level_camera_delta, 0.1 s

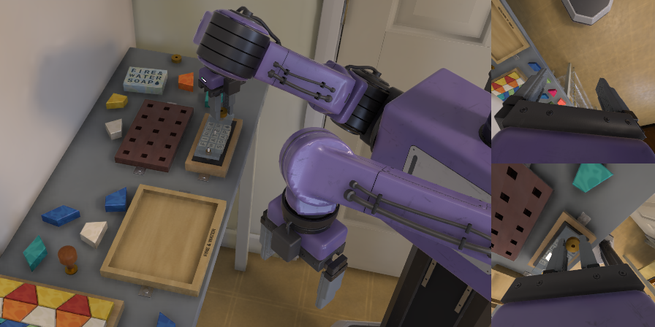R -10 908 1064, 0 100 0, 80 0 60, 26. L 105 694 479, 0 100 0, 68 0 -73, 94. Camera 973, 4 71 70, 100 -5 0

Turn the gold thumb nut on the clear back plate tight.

R500500500500501500495 L500500500500500500500
